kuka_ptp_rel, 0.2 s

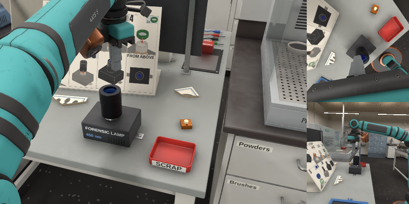R joints -27 5 77 0 98 -140, 632 285 204, 0 0 -100, -23 -97 0, 0. Camera 156 -203 561, 65 50 -57, 62 -79 2

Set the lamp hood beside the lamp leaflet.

PTP_REL {A1 -0.21, A2 -0.60, A3 0.81, A4 -0.01, A5 -0.13, A6 1.80}
GRIP(40.0)
